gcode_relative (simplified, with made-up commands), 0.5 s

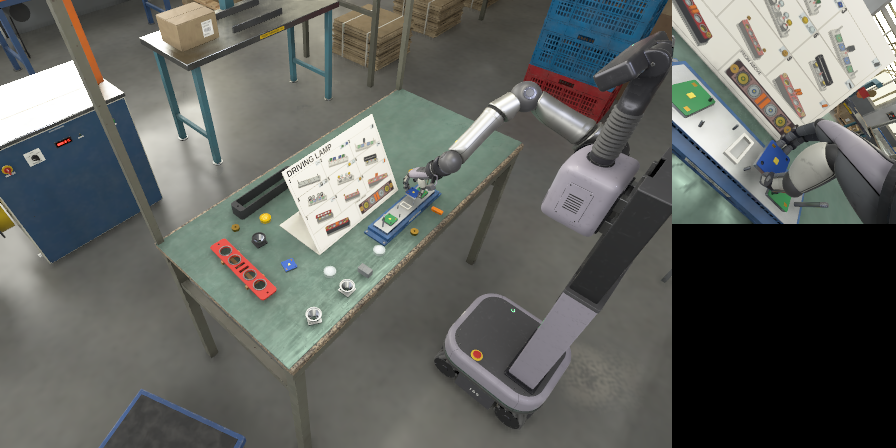R 498 155 877, 0 2 -100, 100 2 0, 34, tips 12 15 105, 20 62 106, 5 62 105, -8 36 47. Base. Camera -82 1148 1915, 47 -49 -74, -71 -70 1

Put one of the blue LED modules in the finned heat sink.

G91 G1 X-0.6 Y-0.3 Z-7.6 A-0.2 B0.1 C0.0 S19.7
